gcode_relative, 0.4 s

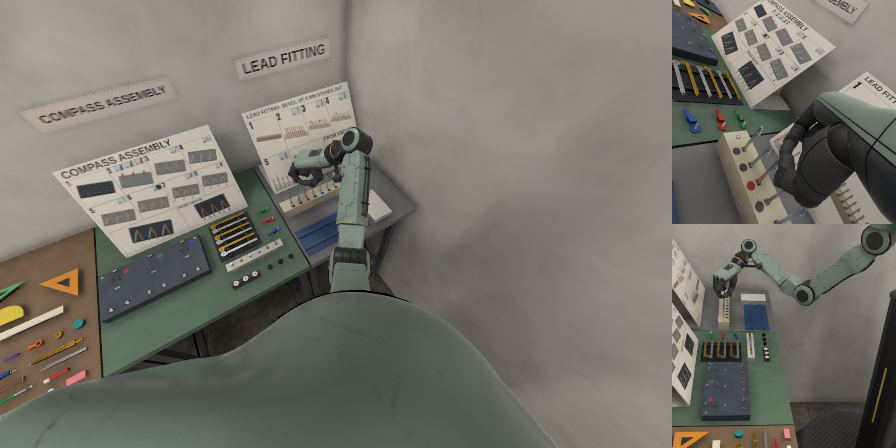R 641 273 905, -2 24 -97, 7 97 23, 0, tips 21 50 127, 26 62 129, 8 54 76, -13 51 67. Base. Head 14 56. Camera 96 16 1532, 54 14 -83, 25 -97 0

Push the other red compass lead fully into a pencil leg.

G91 G1 X2.8 Y-2.2 Z-3.6 A0.0 B0.0 C0.0 S0.5
